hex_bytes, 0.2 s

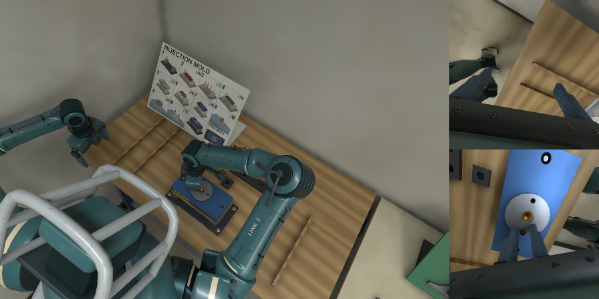R -32 908 414, 0 100 -1, -10 -1 -100, 21. L -383 878 520, 0 100 1, 37 0 93, 110. Base. Camera 1042, 6 85 52, 100 -7 0

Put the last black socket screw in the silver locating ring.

82D7F77838028037CED01800800800800800800001800800800
